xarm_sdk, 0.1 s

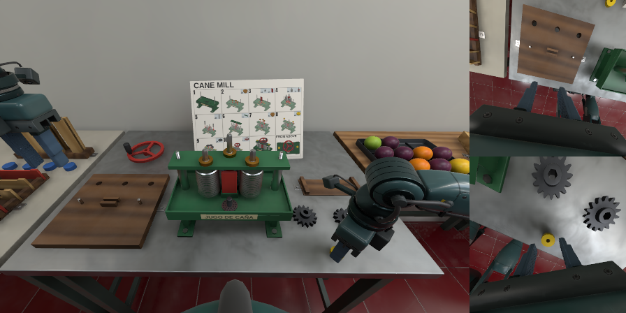R 313 -240 22, 0 0 -100, 64 -77 0, 45. L 390 364 211, 0 -1 -100, -1 -100 1, 41. Base. Head 0 38. Camera 116 0 432, 79 0 -61, 0 -100 0
right.set_servo_cartesian([312.6, -239.8, 22.2, 179.9, -0.2, 39.8])
right.set_gripper_position(346)
left.set_servo_cartesian([390.1, 363.8, 211.3, 179.5, 0.1, -0.6])
left.set_gripper_position(314)
base.move(0.0, 0.0, 0.0)
head.move(0.1, 37.8)

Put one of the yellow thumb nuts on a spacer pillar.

right.set_servo_cartesian([315.6, -239.8, 9.1, 179.9, -0.2, 34.8])
left.set_servo_cartesian([390.1, 363.6, 211.3, 179.5, 0.1, -0.6])
head.move(0.0, 37.8)
